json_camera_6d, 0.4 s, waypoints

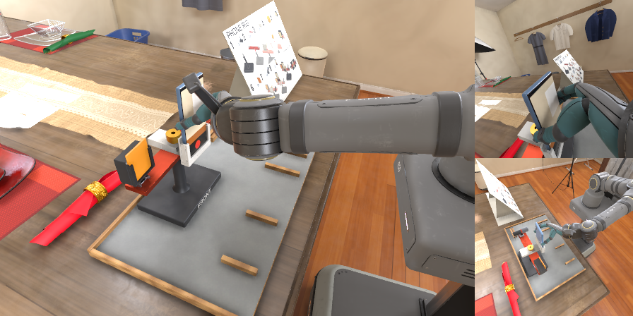R -79 -76 525, -77 16 62, 43 -58 69, 64, tips 13 2 104, 18 79 105, 4 80 105. Base. Camera 515, 2 -77 -64
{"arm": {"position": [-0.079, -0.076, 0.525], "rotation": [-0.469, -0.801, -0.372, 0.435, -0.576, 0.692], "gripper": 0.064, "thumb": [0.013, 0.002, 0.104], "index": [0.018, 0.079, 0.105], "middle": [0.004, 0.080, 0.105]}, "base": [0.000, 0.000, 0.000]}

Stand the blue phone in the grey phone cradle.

{"arm": {"position": [-0.079, -0.073, 0.529], "rotation": [-0.471, -0.801, -0.370, 0.437, -0.576, 0.691], "gripper": 0.050, "thumb": [0.012, 0.040, 0.097], "index": [0.017, 0.054, 0.104], "middle": [0.003, 0.067, 0.104]}, "base": [0.000, 0.000, 0.000]}
